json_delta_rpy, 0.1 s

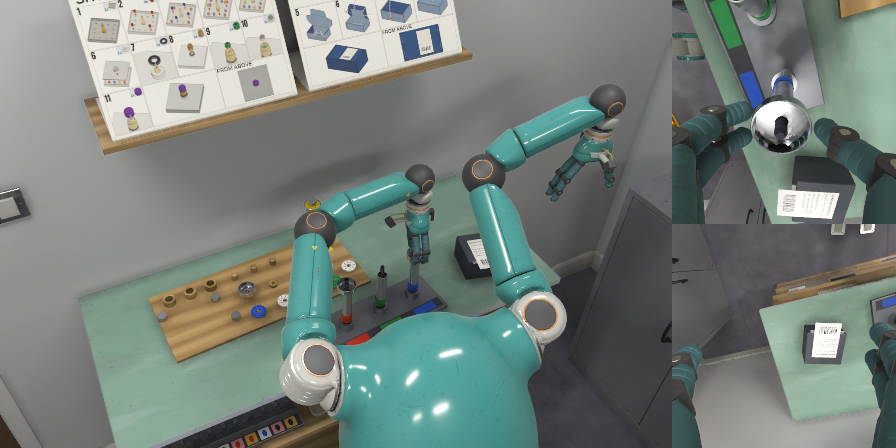R 342 -490 405, 0 0 -100, 0 100 0, 126, tips 0 -75 146, 12 74 147, -12 74 147. L 459 -136 182, -2 -2 -100, 100 -7 -2, 48, tips 0 33 146, 12 -32 147, -12 -33 147. Base. Camera -671 374 1376, 72 -19 -67, -26 -96 -1

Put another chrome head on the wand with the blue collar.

{"left": {"position": {"x": 3.7, "y": 15.2, "z": 11.8}, "rotation": {"roll": -0.1, "pitch": 0.0, "yaw": -0.2}, "grip": 0.47, "middle": {"middle_x": 0.0, "middle_y": 1.0, "middle_z": 0.0}}}
